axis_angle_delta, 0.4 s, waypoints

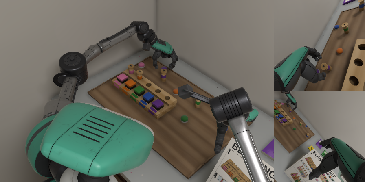R 418 -112 360, 0 -1 -100, 91 42 0, 96, tips 15 -12 123, 21 106 124, 4 106 125, -13 107 122, -28 104 102. L 666 450 91, -1 0 -100, -87 49 1, 46, tips 14 -16 124, 24 -77 125, 6 -78 125, -10 -40 66, -22 -39 60. Base. Camera -60 -443 1009, 40 61 -68, 83 -56 -2

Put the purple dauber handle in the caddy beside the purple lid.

left position: -0.1 -0.2 -4.3; rotation: -0.18 -0.72 -0.67 0.7; gripper: 1.7; thumb: 0.1 -1.5 0.0; index: 0.0 1.3 0.0; middle: 0.0 1.5 0.0; ring: 0.0 0.0 0.0; little: 0.0 0.0 0.0
